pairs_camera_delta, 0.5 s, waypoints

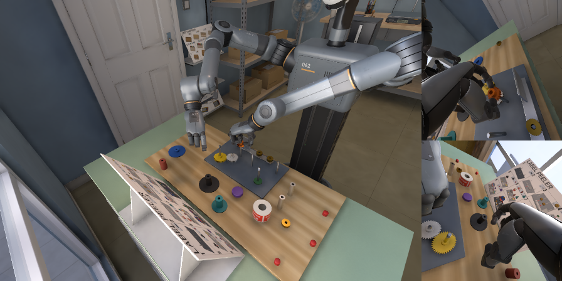R -37 16 813, 6 77 64, 6 63 -77, 28, tips 17 16 108, 27 77 109, 6 44 74, -13 40 66. L 122 16 860, 6 77 64, 91 21 -35, 12, tips 17 -26 108, 26 -65 109, 6 -45 63, -14 -42 56. Base. Camera 662, -6 -77 -64

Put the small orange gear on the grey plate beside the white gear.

R: position x=+0 y=+0 z=+0 rotation rx=+0.0 ry=-0.1 rz=+0.0 grip=+1 thumb thumb_x=+0 thumb_y=-1 thumb_z=+1 index index_x=+0 index_y=+0 index_z=+0 middle middle_x=+0 middle_y=+0 middle_z=+0 ring ring_x=+0 ring_y=+1 ring_z=-1 | L: position x=+2 y=+29 z=+24 grip=-12 thumb thumb_x=+1 thumb_y=-4 thumb_z=-2 index index_x=+0 index_y=+5 index_z=-2 middle middle_x=+0 middle_y=+0 middle_z=+0 ring ring_x=+0 ring_y=+0 ring_z=+0
